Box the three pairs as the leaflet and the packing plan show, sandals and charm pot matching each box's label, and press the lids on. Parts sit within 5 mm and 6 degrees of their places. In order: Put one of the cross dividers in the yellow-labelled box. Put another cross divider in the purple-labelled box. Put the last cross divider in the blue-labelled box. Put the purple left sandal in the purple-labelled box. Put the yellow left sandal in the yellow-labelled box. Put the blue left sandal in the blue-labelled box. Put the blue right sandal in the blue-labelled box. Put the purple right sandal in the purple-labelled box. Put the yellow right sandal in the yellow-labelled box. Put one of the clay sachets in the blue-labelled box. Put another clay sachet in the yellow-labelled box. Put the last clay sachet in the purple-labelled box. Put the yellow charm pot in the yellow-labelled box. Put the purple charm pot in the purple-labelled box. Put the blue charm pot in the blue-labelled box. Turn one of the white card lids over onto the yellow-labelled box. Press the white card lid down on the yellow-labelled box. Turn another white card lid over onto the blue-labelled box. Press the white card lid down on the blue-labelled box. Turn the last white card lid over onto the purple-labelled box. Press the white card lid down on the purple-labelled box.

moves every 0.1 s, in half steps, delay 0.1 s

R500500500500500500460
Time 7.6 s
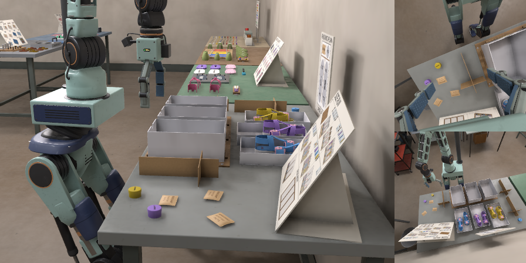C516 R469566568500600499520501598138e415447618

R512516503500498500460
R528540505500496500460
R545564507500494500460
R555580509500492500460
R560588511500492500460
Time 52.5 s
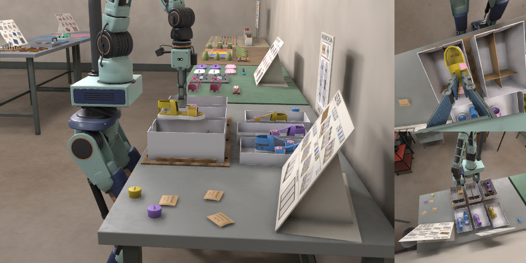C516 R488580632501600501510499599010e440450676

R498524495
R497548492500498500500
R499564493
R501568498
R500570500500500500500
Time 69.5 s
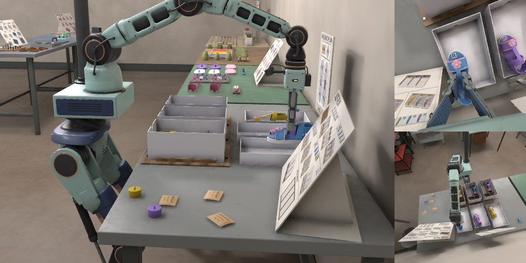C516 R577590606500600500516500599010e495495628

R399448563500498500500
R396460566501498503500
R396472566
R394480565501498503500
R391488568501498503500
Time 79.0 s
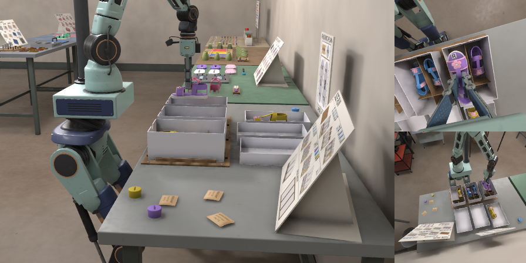C516 R493580712502600500508499600010e444452665

hold
hold
R504524500
R507548499499500502500
R505564498
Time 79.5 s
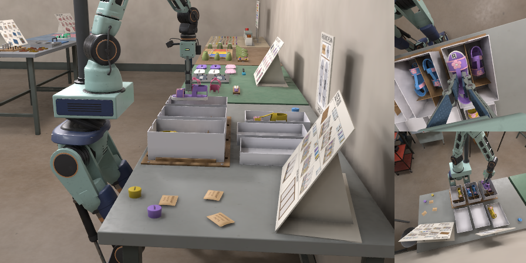C516 R493583712501600500509499600010e446453666

R501570498
R498572499
R500570500
R501562498
R500554500500500500511e534526522
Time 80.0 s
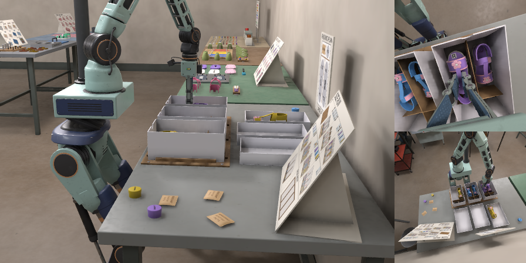C516 R494602712500600500508500600010e458460674

R500532500e521516513
Re506504502
hold
hold
hold
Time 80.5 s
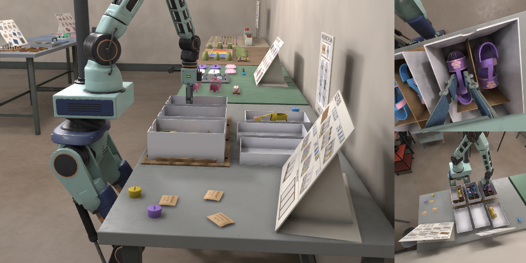C516 R494608712500600500508500600021e463464677

R500464500
R500428500499500497500
R506410500
R519412501500500500507
R564440498
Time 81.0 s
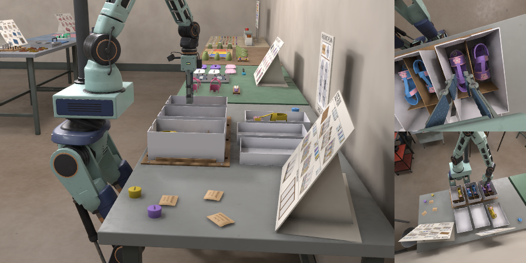C516 R495593712502600500508500600021e455458671

R604474493
R629496490
R629502490499502502500
R626502488
R627502489
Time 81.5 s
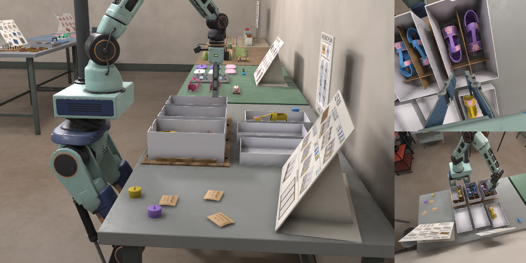C516 R524587710500600500509500600028e465463670

R625506490
R625512490
R623520489
R622524491
R607526492
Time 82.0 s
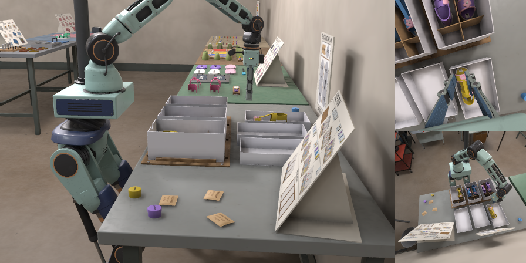C516 R559590706499600499510501600028e485481671

R584522495
R546512499
hold
hold
hold
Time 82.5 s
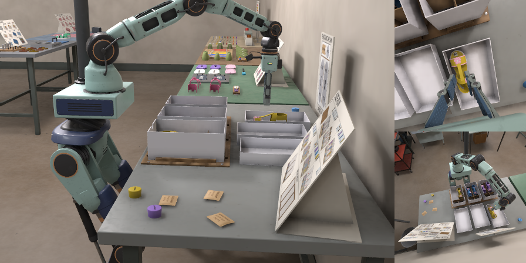C516 R573594705500600499510501600028e496498673

R502530501500502500500
R504560502502502501500
R504576502
R503566499
R498540499
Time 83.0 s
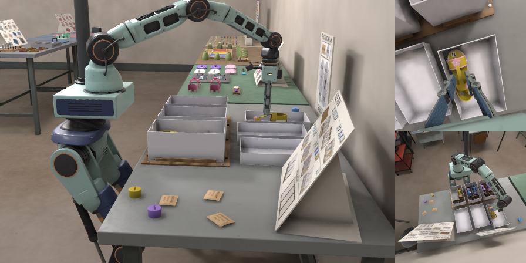C516 R574606705499600500510500599028e498503673

R500512500
hold
R500500500501500498471
hold
hold
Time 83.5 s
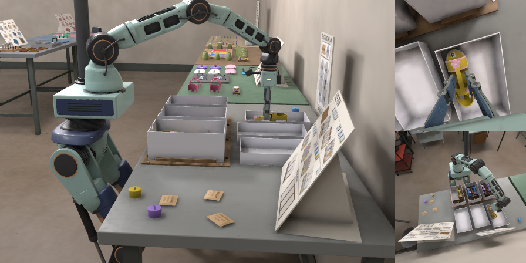C516 R574610705501600501510499599026e499505674

hold
hold
hold
hold
hold
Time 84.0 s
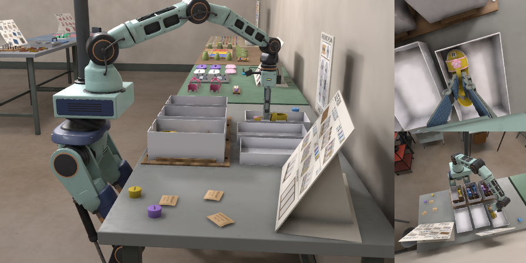C516 R574610705501600501510499599010e499505674

R500464500
R500426500
R497402497
R489398489e479446483
R465416464499500502500e467426465
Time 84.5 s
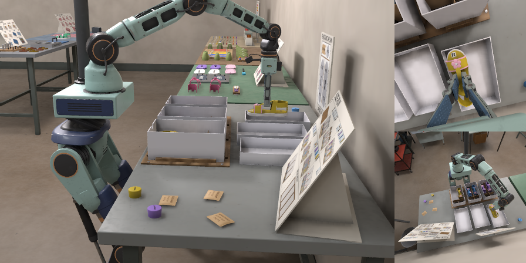C516 R573593705501600501510499599010e496498672

R439438437
R425454420
R418462415
R418470415
R417476412
